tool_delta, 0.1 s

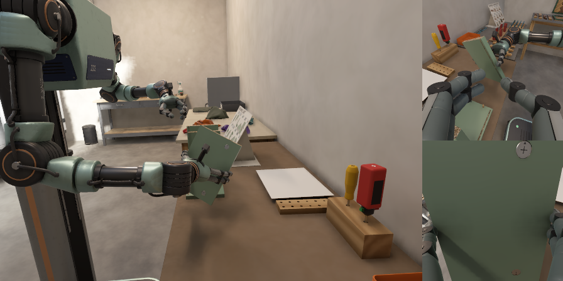R -27 279 753, 27 22 94, 84 42 -35, 126, tips 0 -83 141, 12 80 142, -12 80 142. L -142 140 954, 35 37 -86, -93 1 -38, 22, tips 0 20 145, 12 -18 147, -12 -19 147. Base. Camera 458, -1 25 97, 100 4 0

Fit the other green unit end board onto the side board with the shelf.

R503484526511504485500t500536510i500471509m500471509 L500500500500500500501t500500499i500500500m500500500 B500500500
